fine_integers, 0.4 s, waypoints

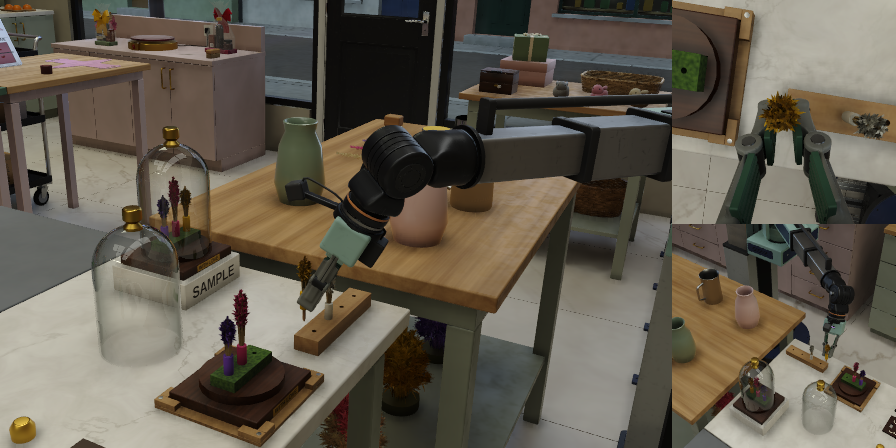R 688 -548 53, 9 -46 -88, -98 -20 0, 11. Base. Camera 1461 -123 490, -84 -42 -35, -46 89 3
68752,-54837,5300,21599,-17597,5359,1136,0,0,0

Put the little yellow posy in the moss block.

74701,-55482,6565,25977,-12229,6452,748,-26,-1,0
